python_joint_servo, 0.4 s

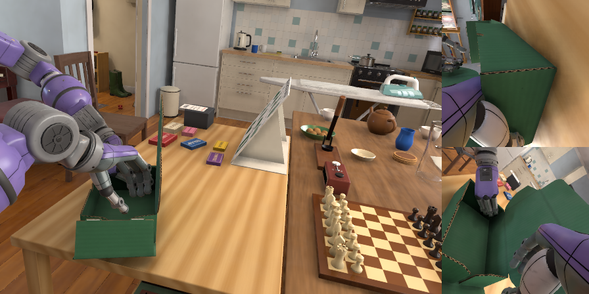R joints 43 46 -23 118 54 -58 -27, 505 -168 907, 38 -3 -92, 50 85 18, 31, tips 15 24 124, 21 70 125, 4 70 125, -13 70 122. L joints 79 46 -89 98 22 -11 -25, 553 76 811, 79 -7 -61, 10 99 2, 3, tips 11 -35 124, 18 -53 123, 3 -54 124, -12 -54 122. Torso joints 437. Base. Camera 472 -699 1230, 33 87 -36, 94 -32 11
right.servo_j([0.752, 0.808, -0.393, 2.066, 0.942, -1.014, -0.476])
right.gripper.move(0.031)
right.move_thumb(0.015, 0.024, 0.124)
right.move_index(0.021, 0.070, 0.125)
right.move_middle(0.004, 0.070, 0.125)
right.move_ring(-0.013, 0.070, 0.122)
left.servo_j([1.381, 0.809, -1.562, 1.703, 0.386, -0.194, -0.428])
left.gripper.move(0.003)
left.move_thumb(0.011, -0.035, 0.124)
left.move_index(0.018, -0.053, 0.123)
left.move_middle(0.003, -0.054, 0.124)
left.move_ring(-0.012, -0.054, 0.122)
torso.move(0.437)
base.move(0.000, 0.000, 0.000)

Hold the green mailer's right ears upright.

right.servo_j([0.448, 0.741, -0.142, 2.155, 0.645, -0.898, -0.137])
right.gripper.move(0.052)
right.move_thumb(0.015, 0.013, 0.124)
right.move_index(0.021, 0.081, 0.125)
right.move_middle(0.004, 0.081, 0.125)
right.move_ring(-0.013, 0.081, 0.122)
left.servo_j([1.350, 0.806, -1.535, 1.690, 0.359, -0.178, -0.432])
left.gripper.move(0.000)
left.move_thumb(0.019, -0.070, 0.106)
left.move_index(0.020, -0.040, 0.117)
left.move_middle(0.004, -0.045, 0.120)
left.move_ring(-0.012, -0.049, 0.120)
